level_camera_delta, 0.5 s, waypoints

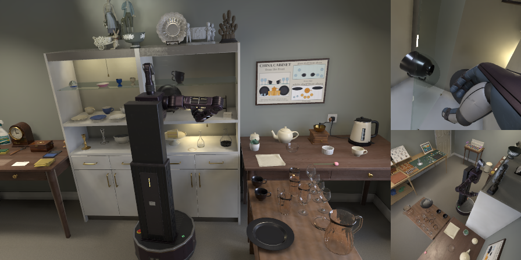R -105 543 2129, -81 -50 31, 35 1 94, 26, tips 13 20 104, 18 59 105, 3 59 105, -11 59 102, -23 61 92. Base. Camera 1790, -2 35 94, 100 6 0

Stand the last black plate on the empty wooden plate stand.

R500500499500500500501t500500500i500500500m500500501r500500500l500500500 B476426412
